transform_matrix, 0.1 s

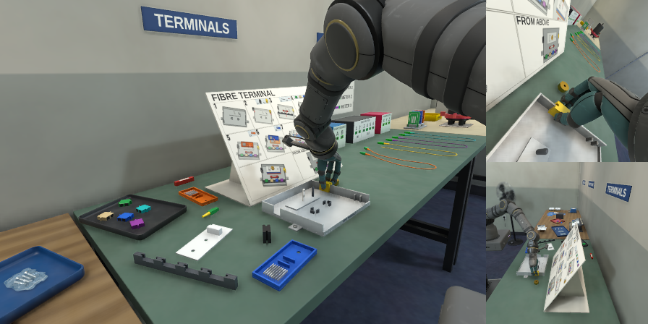R 462 -436 27, 8 -6 -99, -18 -98 4, 10, tips 12 22 105, 20 44 106, 5 45 105. Base. Camera 174 239 292, 63 -73 -27, -76 -65 -5
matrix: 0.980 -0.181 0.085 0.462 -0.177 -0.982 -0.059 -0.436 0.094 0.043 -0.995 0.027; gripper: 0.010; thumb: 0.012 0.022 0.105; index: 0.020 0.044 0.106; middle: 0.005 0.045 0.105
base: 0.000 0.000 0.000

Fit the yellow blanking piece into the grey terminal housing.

matrix: 0.980 -0.182 0.080 0.461 -0.177 -0.983 -0.056 -0.436 0.088 0.041 -0.995 0.018; gripper: 0.000; thumb: 0.015 0.040 0.099; index: 0.017 0.034 0.102; middle: 0.005 0.039 0.102
